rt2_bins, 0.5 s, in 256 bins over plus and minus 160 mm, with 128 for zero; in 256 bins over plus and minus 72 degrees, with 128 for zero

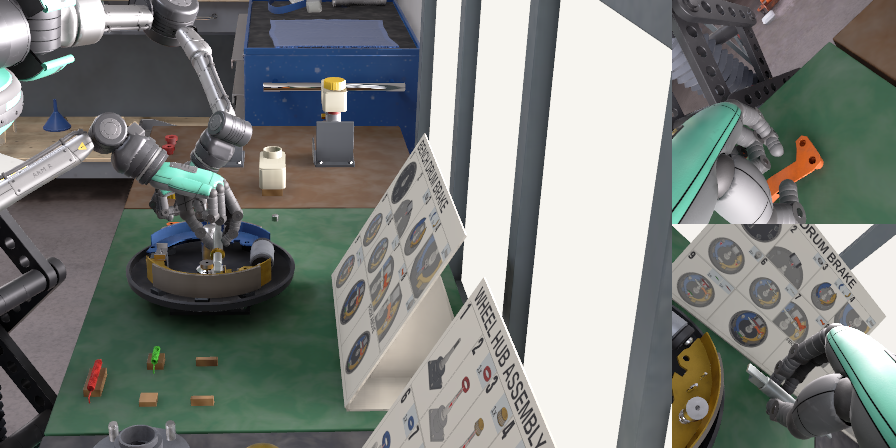R 560 -8 169, 28 3 -96, 83 49 26, 9, tips 15 35 124, 23 59 126, 6 60 125, -9 41 58, -21 40 52. L 283 296 24, 1 0 -100, 93 38 1, 14, tips 17 -26 106, 17 -66 108, 6 -44 74, -10 -40 66, -22 -39 59. Base. Camera 1338 -1214 800, -40 83 -39, 90 44 2

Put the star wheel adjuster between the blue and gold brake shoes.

0 94 215 154 126 127 128 255 128 128 128 128 128 128 128 128 128 127 129 127 128 129 128 128 128 128 128 128 128 218 128 128 128 128 126 128 128 128 128 128 128 128 128 128 128 128 128 128
